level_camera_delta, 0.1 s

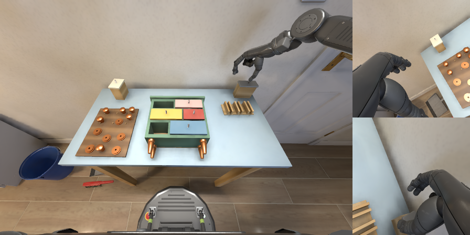R 302 307 473, 0 100 -1, -65 0 76, 59, tips 15 10 124, 24 84 125, 6 83 125, -10 40 66, -21 39 60. L -418 100 196, 0 100 0, 0 0 -100, 96, tips 15 12 123, 21 -106 124, 4 -106 125, -13 -107 122, -28 -104 102. Base. Head 0 46. Camera 468, 0 80 60, 100 0 0

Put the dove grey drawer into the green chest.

R546501522500552500501t500500500i500500500m500500500r500500500l500500500 L500500500500500500500 B500500500
